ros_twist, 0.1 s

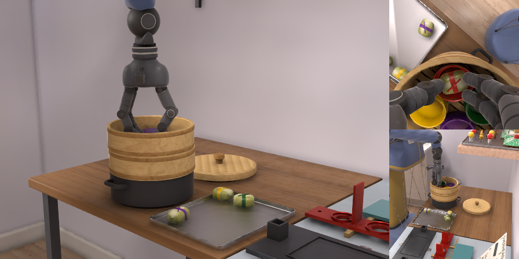R 545 -309 184, 1 0 -100, -70 72 -1, 28, tips 0 -27 176, 15 23 178, -15 24 178. Base. Camera -120 -1376 471, 59 78 -22, 80 -60 -1

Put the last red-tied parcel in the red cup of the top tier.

twist: {linear: {x: 0.006, y: -0.001, z: 0.000}, angular: {x: 0.00, y: 0.00, z: 0.00}}
gripper: {position: 0.023}
thumb: {thumb_x: 0.000, thumb_y: 0.000, thumb_z: 0.000}
index: {index_x: 0.000, index_y: 0.000, index_z: 0.000}
middle: {middle_x: 0.000, middle_y: 0.000, middle_z: 0.000}
cmd_vel: {linear: {x: 0.000, y: 0.000}, angular: {z: 0.00}}
